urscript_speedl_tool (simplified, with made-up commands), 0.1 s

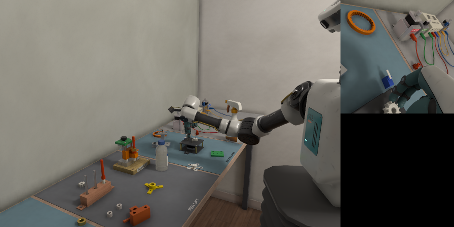R 97 482 1337, 5 100 2, 0 -2 100, 22, tips 15 26 124, 24 63 125, 6 63 125, -10 42 57, -22 41 52. Base. Camera 567, 0 26 96, 100 1 0

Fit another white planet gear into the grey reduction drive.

speedl(in_tool([0.005, -0.005, 0.041, 0.00, 0.00, 0.00]), a=5)
rq_move(235)
set_thumb([0.000, 0.000, 0.000])
set_index([0.000, 0.000, 0.000])
set_middle([0.000, 0.000, 0.000])
set_ring([0.000, 0.000, 0.000])
set_little([0.000, 0.000, 0.000])
set_base([0.000, 0.000, 0.00])
